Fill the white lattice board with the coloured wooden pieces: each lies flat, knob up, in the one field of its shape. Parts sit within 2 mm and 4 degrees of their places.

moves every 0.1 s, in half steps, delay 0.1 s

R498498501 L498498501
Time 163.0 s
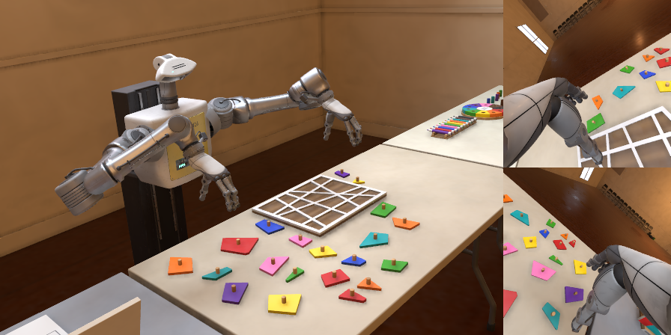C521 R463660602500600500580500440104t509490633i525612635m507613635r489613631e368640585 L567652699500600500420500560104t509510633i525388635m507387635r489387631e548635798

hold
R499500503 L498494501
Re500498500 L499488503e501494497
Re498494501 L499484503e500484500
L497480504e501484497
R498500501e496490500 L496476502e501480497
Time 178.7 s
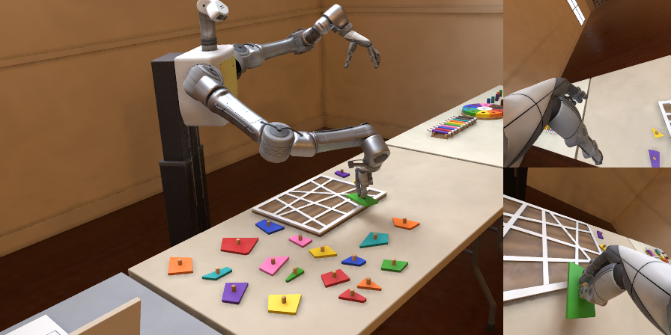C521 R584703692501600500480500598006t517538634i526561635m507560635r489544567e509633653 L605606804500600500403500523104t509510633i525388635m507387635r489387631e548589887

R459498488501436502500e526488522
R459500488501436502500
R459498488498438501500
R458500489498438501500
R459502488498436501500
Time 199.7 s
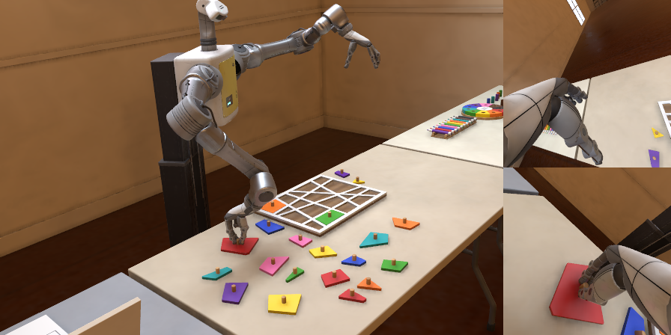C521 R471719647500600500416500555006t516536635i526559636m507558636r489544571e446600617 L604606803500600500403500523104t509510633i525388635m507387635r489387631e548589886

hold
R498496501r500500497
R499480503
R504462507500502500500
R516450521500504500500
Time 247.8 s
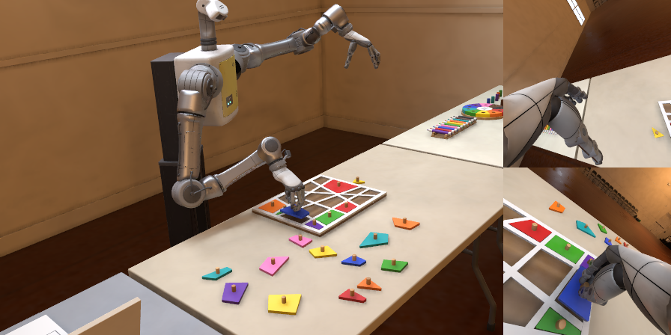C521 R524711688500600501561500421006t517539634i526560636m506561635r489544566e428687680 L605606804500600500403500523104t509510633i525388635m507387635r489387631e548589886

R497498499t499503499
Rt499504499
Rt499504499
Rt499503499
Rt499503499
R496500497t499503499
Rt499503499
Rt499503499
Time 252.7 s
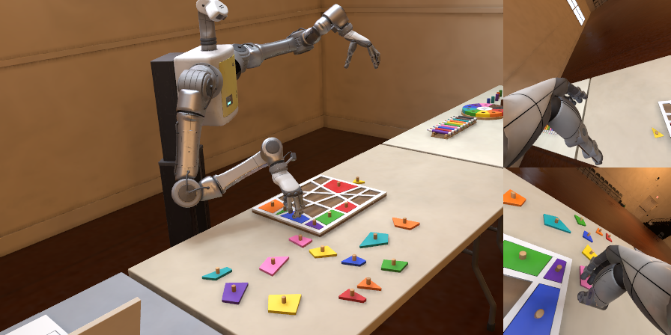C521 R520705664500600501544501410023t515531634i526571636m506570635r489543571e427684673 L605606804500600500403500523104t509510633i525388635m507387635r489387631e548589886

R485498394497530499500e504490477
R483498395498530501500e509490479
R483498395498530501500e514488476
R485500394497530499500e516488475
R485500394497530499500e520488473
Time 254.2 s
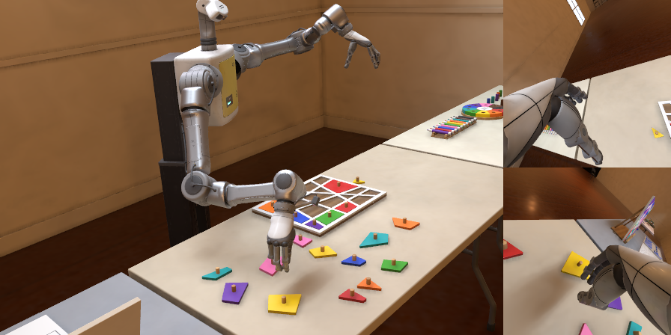C521 R509706577500600501460501408023t515531634i526571636m506570635r489543571e448668648 L605606803500600500403500523104t509510633i525388635m507387635r489387631e548589887

R488514420496522500500
R491518441496516500500
R493520463497512499500
R496516480
hold
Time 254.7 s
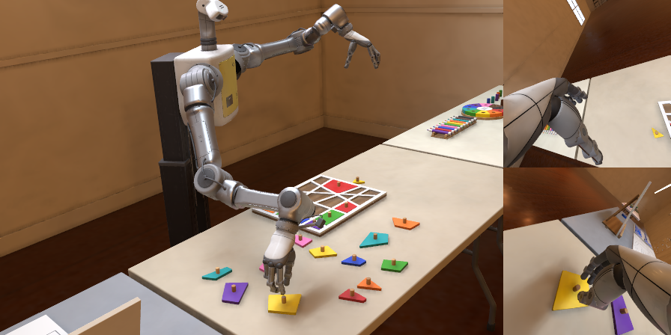C521 R506711560500600501445501416023t515531634i526571636m506570635r489543571e457662644 L605606803500600500403500523104t509510633i525388635m507387635r489387631e548589887

hold
R499496503498500501500
hold
R499502503t501503500i500496500m501497500
R499512503t501505500i500495500m501495500
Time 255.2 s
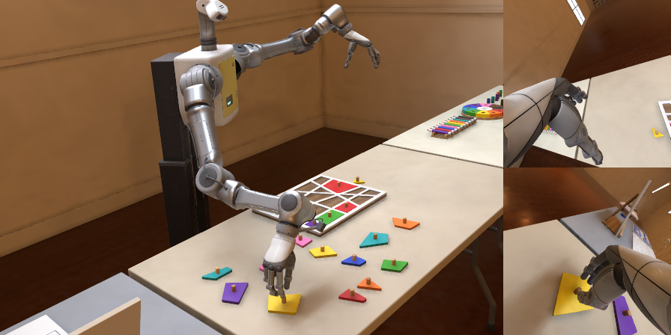C521 R506711559500600500445500416023t515531634i526571636m506570635r489543571e457662644 L604606803500600500403500523104t509510633i525388635m507387635r489387631e548589887

R499522503i500494500m500495500
R499526503t501504500i500494500m500495500
R499524503t501504500i500494500m500495500
R497518504t501504500i500494500m500495500
R499508503t501504500i500494500m500494500
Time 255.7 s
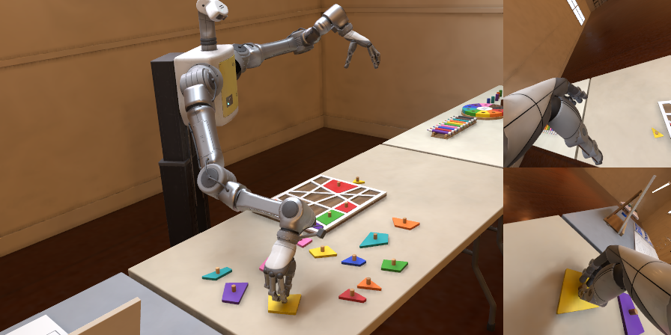C521 R506718559500600500445500416007t516538634i526561636m507562636r489543571e458663645 L605606803500600500403500523104t509510633i525388635m507387635r489387631e548589887

Rt500502499i499498499m500499499
R498500501t500503499m500499499r500500498
Rr500500497
Rt500504499r500500497
Rr500501497
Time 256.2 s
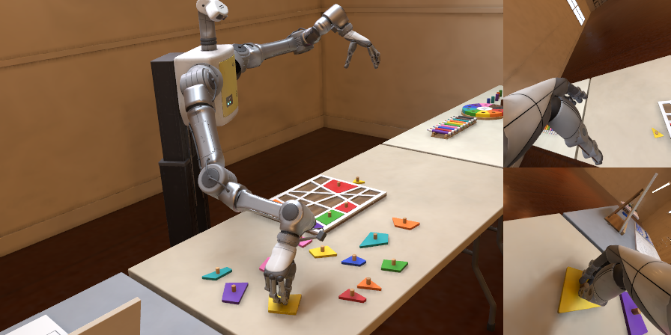C521 R506719559500600500445500416006t516538634i525560635m507560635r489543569e459663645 L605606803500600500403500523104t509510633i525388635m507387635r489387631e548589887

hold
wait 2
R497498504
hold
R499498503
hold
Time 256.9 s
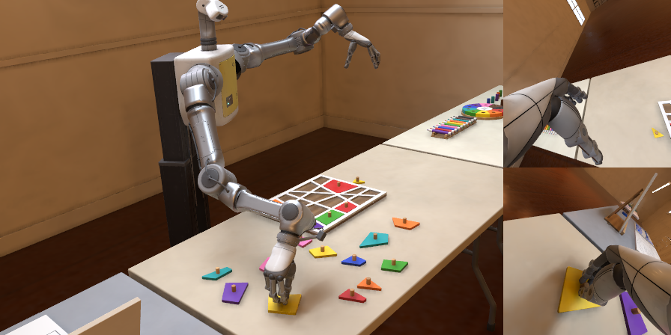C521 R506719560500600500445500416006t517538634i526560636m507560635r489544567e458664645 L604606803500600500403500523104t509510633i525388635m507387635r489387631e548589887

hold
R500480504
R500462509500496500500
R505448525500480500500
R509442545500464500500e439512501
R512450564500450500500
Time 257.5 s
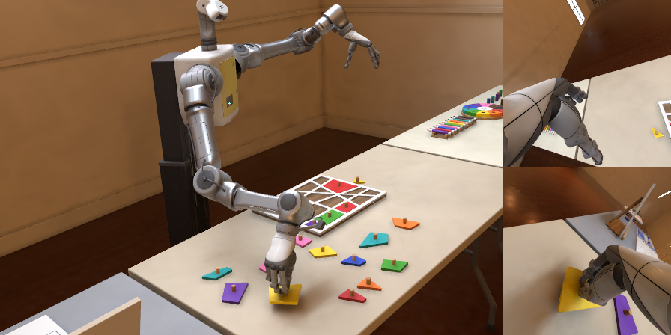C521 R508709565500600500457500410006t517538634i526560636m507560636r489544567e450665646 L605606803500600500403500523104t509510633i525388635m507387635r489387631e548589887

R516460575502440499500
R518474579502436499500
R518482579502436499500
R519490581502436499500e430498506
R519494581502436499500e435490502
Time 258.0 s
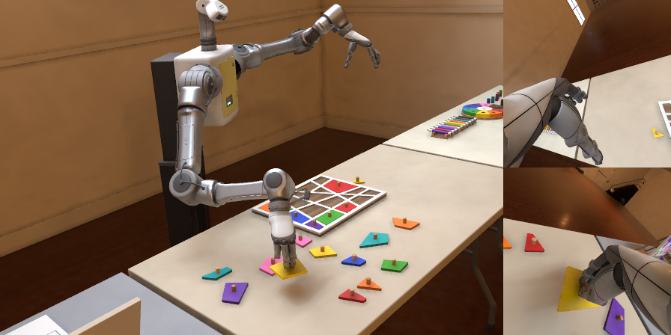C521 R513703585500600499513499401006t517538634i526560636m507560636r489544567e430668649 L605606803500600500403500523104t509510633i525388635m507387635r489387631e548589886

R518498582502434499500e440486499
R517498580502434499500e445484496
R518500579502436499500e452480492
R518498579502436499500
R519500581502434499500t499503499
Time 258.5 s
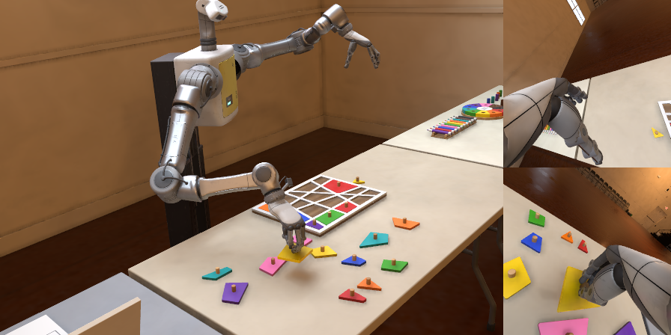C521 R518703606499600499566500425006t517538634i526560636m507560636r489544567e416663647 L604606803500600500403500523104t509510633i525388635m507387635r489387631e548589886

R518498579502434499500
R518498579502436499500
R518498579504436498500t499503499
R519498581504436498500t499503499
R519498581502436499500t499503499
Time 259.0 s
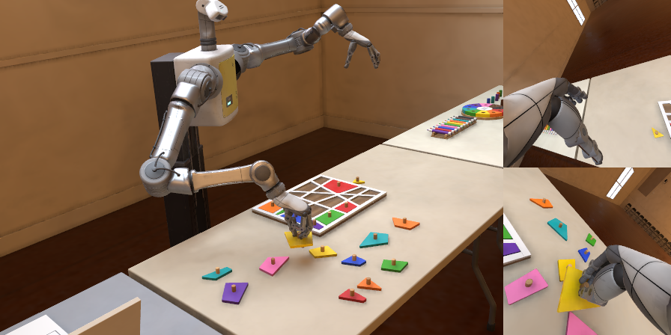C521 R523703627499600499597500475006t517538634i526560636m507560636r489544567e411653640 L604606803500600500403500523104t509510633i525388635m507387635r489387631e548589886

R519498581502436499500t499503499
R518498579502436499500t499503499
R518498579502434499500t499503499
R518496579502434499500t499503499
R518496579503436501500t499503499
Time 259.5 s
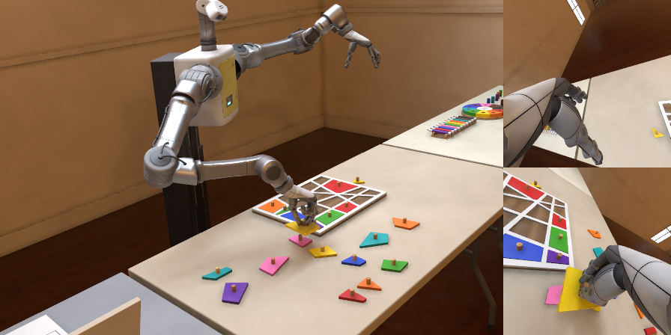C521 R528703648500600499594501534006t517538634i526560636m507560636r489544567e419640630 L604606803500600500403500523104t509510633i525388635m507387635r489387631e548589886

R518496579503436501500t499503499
R520498578503436501500t499503499
R520498578502436499500t499503499e576504493
R520496578502436499500t499503499
R519496581503436501500t499503499
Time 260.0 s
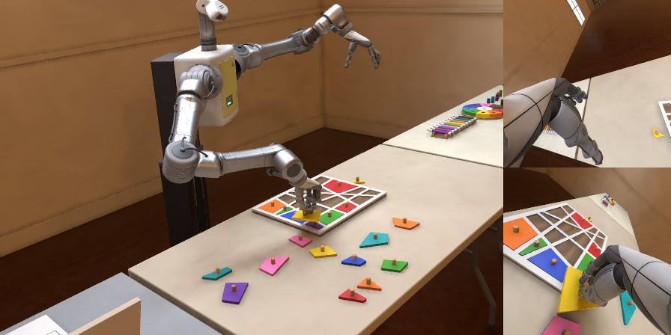C521 R534703669500600499559501581006t517538634i526560636m507560636r489544567e437638626 L605606803500600500403500523104t509510633i525388635m507387635r489387631e548589886

R519498581503436501500t499503499
R521502580502436499500t499503499
R520508578500436500500t499503499
R519512576500438500500t499503499
R517514568500444500500t499503499
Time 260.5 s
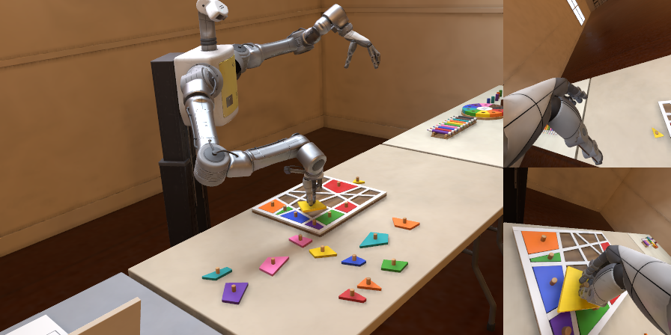C521 R538705688500600500509500600006t517538634i526560636m507560636r489544567e457642629 L605606803500600500403500523104t509510633i525388635m507387635r489387631e548589886

R513518557500454500500t499503500
R508520539501468502500t499503500
R505522525500482500500t499503499
R502514512500492500500t499503499
Rt499503499
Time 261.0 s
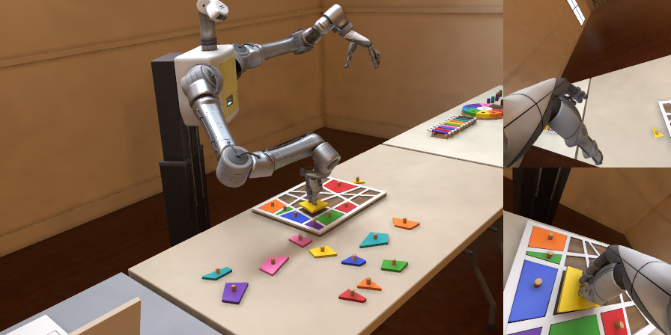C521 R542710700500600500477500597006t517538634i526560636m507560636r489544567e474648638 L605606804500600500403500523104t509510633i525388635m507387635r489387631e548589887

Rt499503499
Rt499503499
R497498499t499503499
R496500497502500504500t498503499
R496504497505498509500t498503499
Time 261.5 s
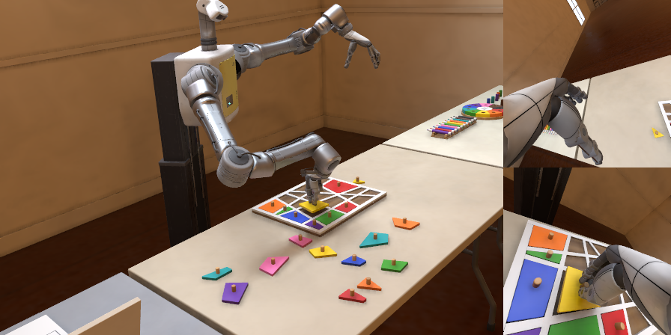C521 R541710700499600500477500597006t517538634i526560636m507560636r489544567e474648638 L605606804500600500403500523104t509510633i525388635m507387635r489387631e548589887

R498506496506498511500t498503499
R498504496505498509500t498503499
R501504497503500505500t498503499
R502506499502500504500t498503499
R503506501t498503500
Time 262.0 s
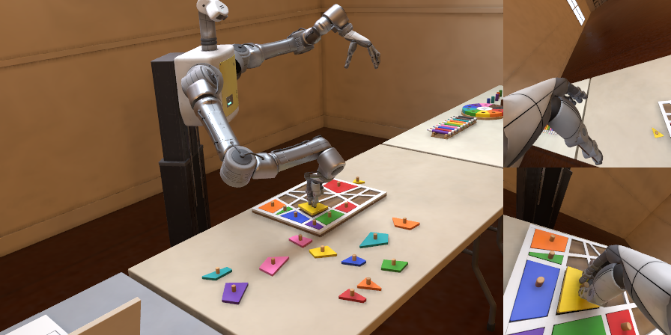C521 R541712699492600504476494597006t517538634i526560636m507560636r489544567e476649639 L605606803500600500403500523104t509510633i525388635m507387635r489387631e548589887

R504506500t498503500
R500506500497500495500t499503499
R495508503494500489500t499503499
R492510502493500488500t499503499
R492510502494500489500t498503499
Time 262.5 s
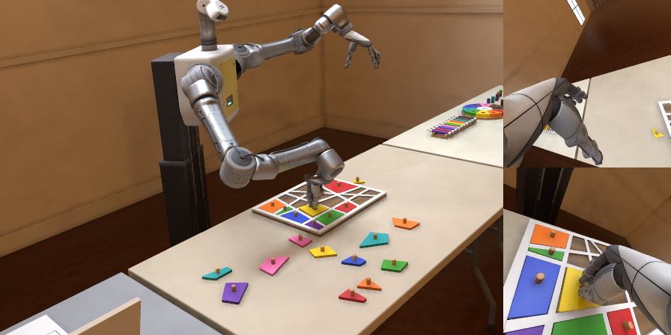C521 R542715699497600501476498597006t517538634i526561636m507560636r489544567e475650639 L605606804500600500403500523104t509510633i525388635m507387635r489387631e548589887

Rt499503499
Rt499503499
R498500501499500498500t499503499
Rt499503499
Rt499503499
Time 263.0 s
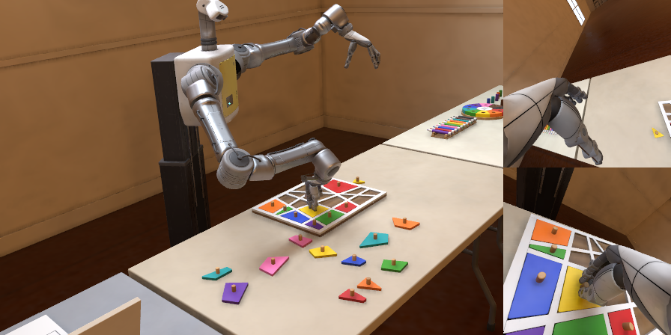C521 R541716699500600500476500597006t516538634i525560635m507560635r489544567e474650639 L605606803500600500403500523104t509510633i525388635m507387635r489387631e548589887

Rt499503499
Rt500501500i500499500
Rt500499500i500501500m500501500
hold
Rt500499500i500502500m500502500
Rt500499500
Rt499496500i500504500m500503500
Rt499492500i500509500m500508500r500500501
Rt499491500i500509500m500508500r500499503
Rt499492500i500505500r500499504
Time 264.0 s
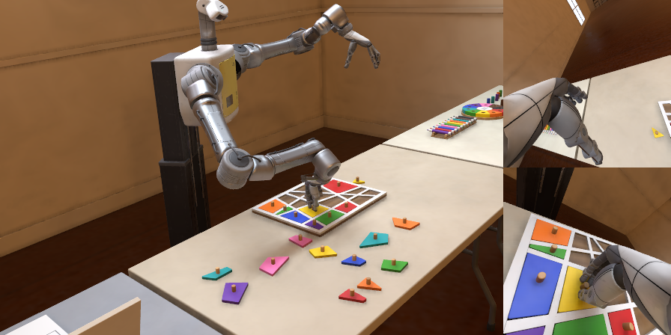C521 R541716699500600500476500597016t516533634i525566635m507565635r489544567e474650639 L605606804500600500403500523104t509510633i525388635m507387635r489387631e548589887

hold
Rt500501500
R497496499r500500501
R497480499t501504500
R497464495t500504499i500498499m500498499r500500499
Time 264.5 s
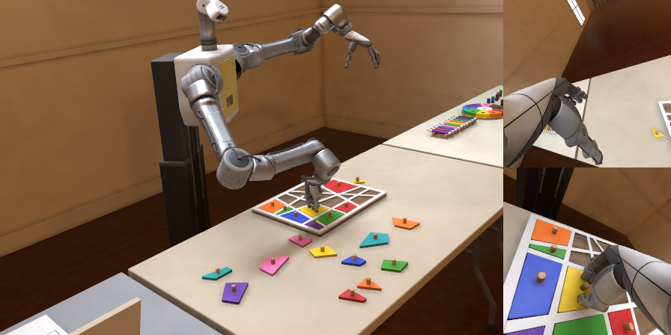C521 R541715699500600500476500597026t515528634i525570635m507571635r489543571e474650639 L605606803500600500403500523104t509510633i525388635m507387635r489387631e548589887

R491454475500504500500t500504499r500500497
R482456451501510502500t500501500i500501500m500501500r500500501
R471468422503514501500r500500502
R467482402502516499500m500501501
R465492394500518500500
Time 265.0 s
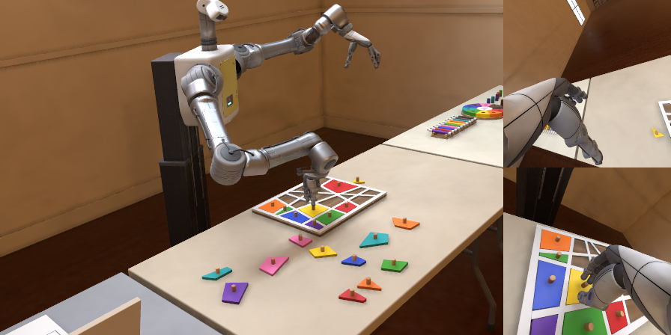C521 R537706686500600500483500599023t515531634i525571635m507571635r489543571e463641630 L605606804500600500403500523104t509510633i525388635m507387635r489387631e548589887

R464498392498518501500
R464504392498518501500
R464508397500518500500
R469514410500516500500
R474518428500512500500
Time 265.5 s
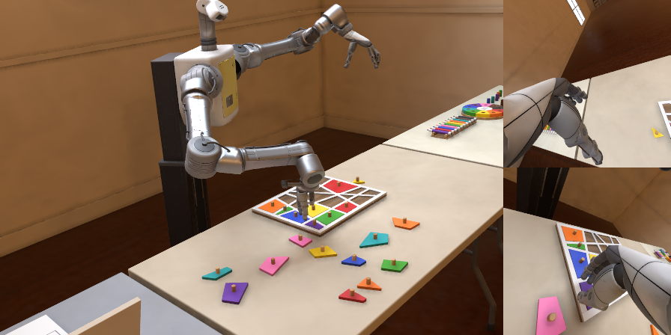C521 R528706658500600500500500600023t515531634i525571635m507570636r489543572e447632623 L605606803500600500403500523104t509510633i525388635m507387635r489387631e548589887

R482522451498508501500
R491520471498506501500
R494512489
R497504499
hold
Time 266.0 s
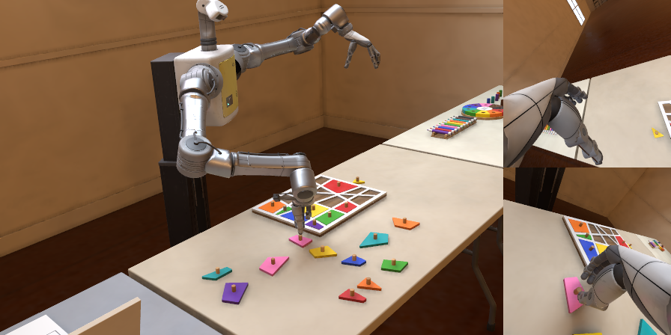C521 R525711648500600500506500600023t515531634i525571635m507570636r489543572e445632623 L605606803500600500403500523104t509510633i525388635m507387635r489387631e548589887

hold
R499506503t500501501m500498500
R499518503t501504501i500496501m500494500
R501524502t501505500
R500526500t501506500i500495500m500494500
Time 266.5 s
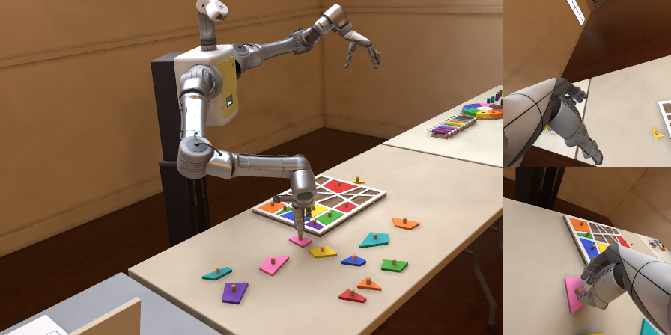C521 R525714648500600500506500600018t516533635i526569636m507566636r489543572e446635624 L604606803500600500403500523104t509510633i525388635m507387635r489387631e548589887

R499520503t501506500i500494500m500494500
R496514502t501505500i500494500m500494500
R498506501t501505500i500494500m500494500
Rt500503499i500497499m500499499
Rt501505498m500499498r500500498
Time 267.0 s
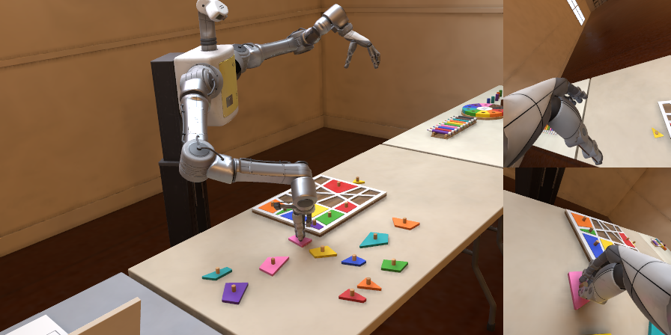C521 R525718648500600500506500600005t517539635i526562636m507558636r489543572e446637625 L604606803500600500403500523104t509510633i525388635m507387635r489387631e548589887

Rr500500497
Ri499497499r500500497
Rm499499500r500501497
R498494501
R497480504500498500500
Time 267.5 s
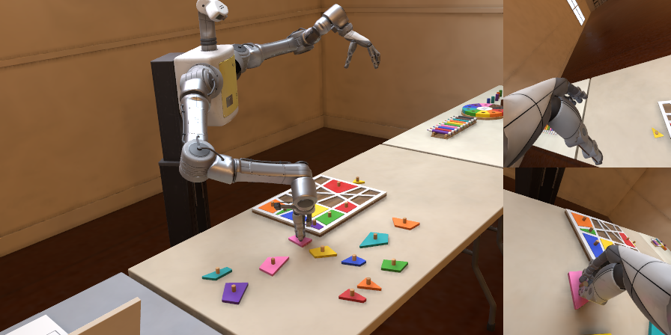C521 R525719648500600500506500600005t517540634i526563636m507559635r489544568e446637625 L605606803500600500403500523104t509510633i525388635m507387635r489387631e548589887

R498464508500496500500
R500450525500484500500
R504444548500470500500
R506450572500456500500
R508460589500444500500
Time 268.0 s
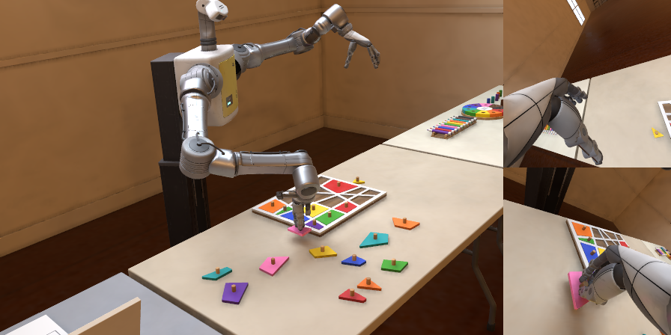C521 R525709653500600500494500600005t517540634i526563636m506559635r489545567e448633624 L604606803500600500403500523104t509510633i525388635m507387635r489387631e548589887

R507472596500438500500
R507482599500438500500
R507492599501438502500
R507496599501438502500t500503499
R508500598500438500500
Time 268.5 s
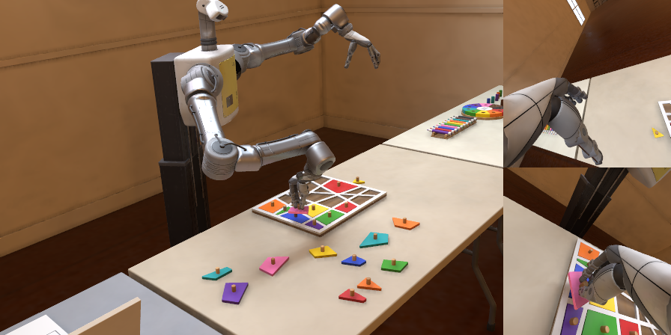C521 R527703678500600500442500582005t517540634i526563636m506559635r489545567e466638629 L605606803500600500403500523104t509510633i525388635m507387635r489387631e548589886

R507502599500438500500e595522553
R507506599500438500500e605502554
R507510596500440500500e607490558
R507518583500446500500e594490558
R503522567500456500500e577490553
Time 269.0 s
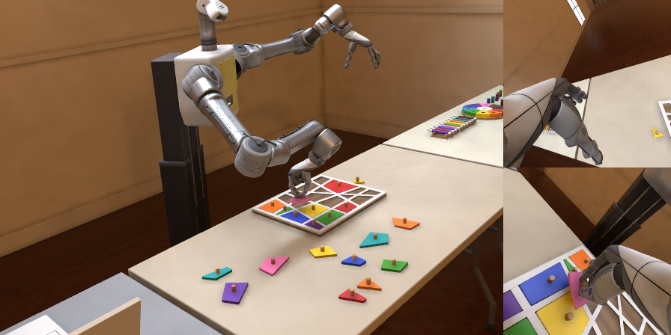C521 R530705707500600499405500532005t517540634i526563636m506559635r489545567e496641646 L605606804500600500403500523104t509510633i525388635m507387635r489387631e548589887

R500524546503472501500t499504499e555488538
R500522525503484501500t499504499e532496526
R499514510t499504499
Rt499504499
Rt499504499
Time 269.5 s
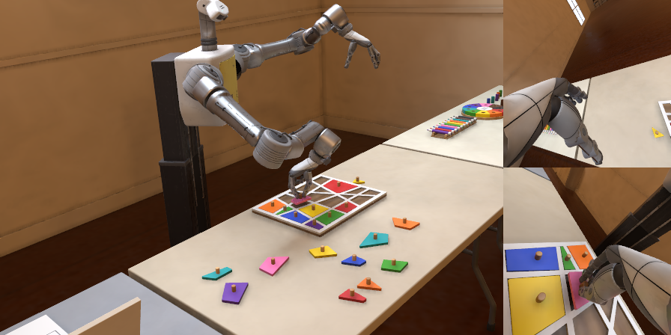C521 R531711716499600500401499512005t517540634i526563636m506559635r489545567e504640652 L605606804500600500403500523104t509510633i525388635m507387635r489387631e548589887

Rt499504499
Rt499504499
Rt499504499
Rt499504499
Rt499504499
Rt499504499
Rt499504499
Rt499504499i499496499
Rt499504499
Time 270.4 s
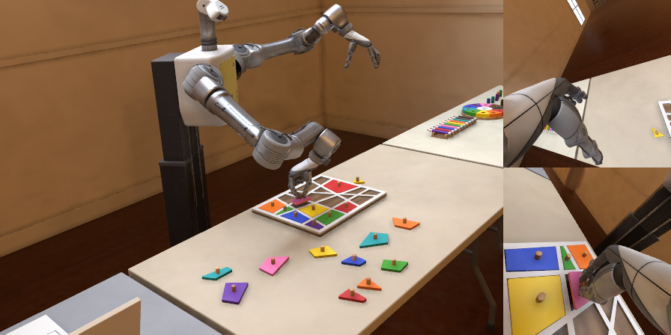C521 R531711716500600500401500513005t517540635i526563636m506559635r489545567e504640652 L605606804500600500403500523104t509510633i525388635m507387635r489387631e548589887

R497502499496498500500t499504499
R496506500487498501500t499504499
R496506502482498501500t499504499e524496523
R496504505482498501500t499504499e536480524
R497504504484498500500t499504499
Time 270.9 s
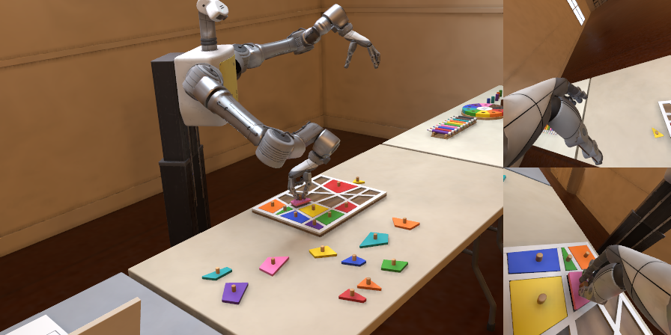C521 R530712716499600491401500511005t517539635i526562636m506559635r489545567e506640654 L605606804500600500403500523104t509510633i525388635m507387635r489387631e548589887

R497506504489498501500t499504499e521492518
R497506504496500500500t499504499
R498506505t499504498
R497506504506500499500t499504498
R496506497515500499500t499504499
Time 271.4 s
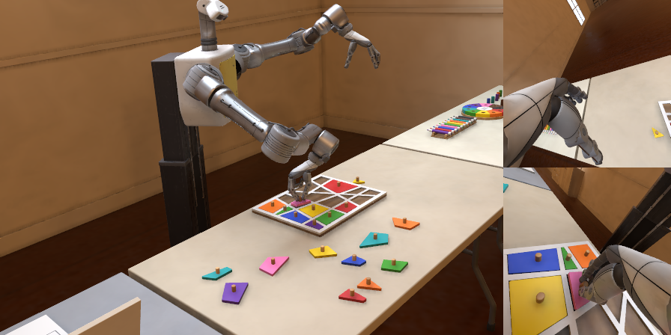C521 R530714717499599485401500511005t517540634i526562636m506559635r489545567e511638658 L605606804500600500403500523104t509510633i525388635m507387635r489387631e548589887

R498508492520500498500t499504499
R499510489521500497500
R498508492517500498500t499504499
R497502495t499504499
Rt499503499
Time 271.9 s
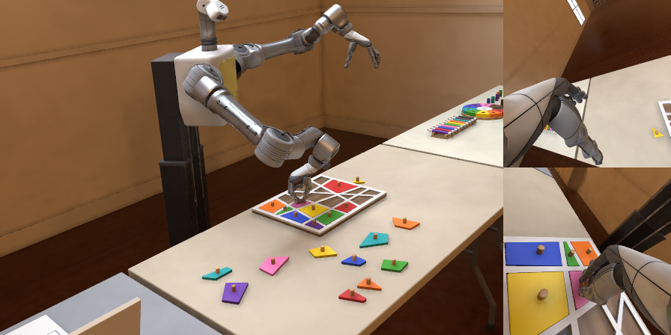C521 R530716716500600500401500511005t517539634i526562636m506558635r489545567e505639652 L604606804500600500403500523104t509510633i525388635m507387635r489387631e548589887

Rt499504499
Rt499504499
Rt500502500i500499500
Rt500499500i500499500
Ri500501500m500501500
hold
Rt500499500i500502500m500502500
Ri500503500m500502500
Rt499495500i500507500m500506500
Rt498490499i500511499m500512500r500499502
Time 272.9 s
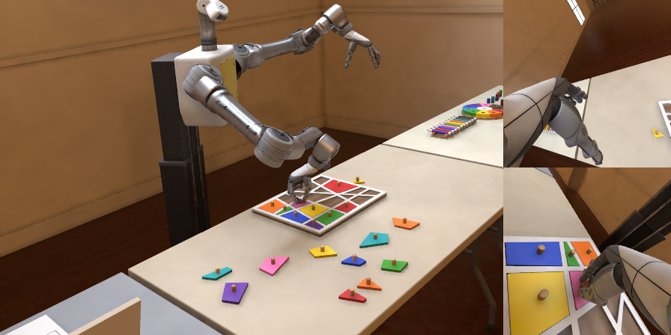C521 R530716716500600500401500511010t516537634i526565636m506562635r489545567e505639652 L605606804500600500403500523104t509510633i525388635m507387635r489387631e548589887

Rt498489499i500510499m500510500r500499503
Rt499491500m500505501r500499503
Rt499496500i500499500r500500502
Rt500502501i500501501r500500502
Rt501504500i500498501
Rt500503500i500501500m501499500
